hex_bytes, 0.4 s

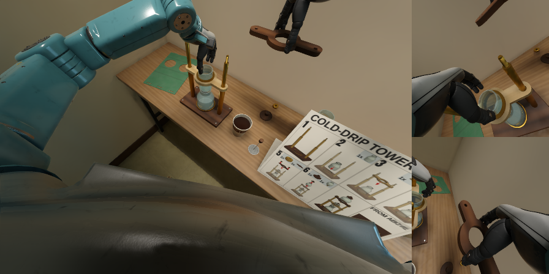R 223 228 430, 0 100 0, 0 0 100, 86, tips 15 -3 125, 21 98 127, 4 97 125. L 0 338 463, -1 100 0, -48 0 -88, 58, tips 16 -9 124, 21 -82 125, 4 -82 125. Base. Camera 1349, 0 90 44, 100 0 0

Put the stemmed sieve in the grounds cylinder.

8038077F7800800800422800800800800800800800800800903B9B6D38008008002477F387880180075280080076A800800800800
